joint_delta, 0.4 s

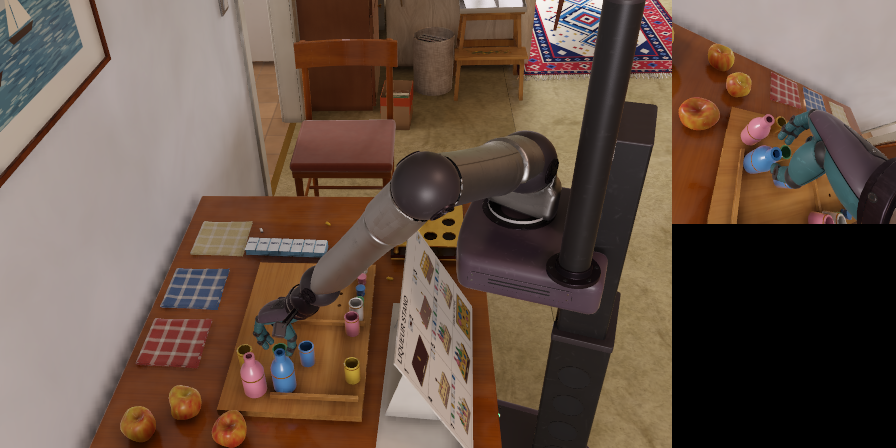R joints -72 68 -37 102 76 -1 -6, 479 282 144, 0 0 -100, 99 -15 0, 38, tips 14 20 124, 23 74 125, 6 73 125, -10 40 66, -21 40 59. Torso joints 837. Base. Camera -72 1106 1200, 34 -72 -61, -92 -38 -7

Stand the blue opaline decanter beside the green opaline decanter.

R545509559482473450506479t501511501i500488501m500488500r500500500l500500500 B500500500
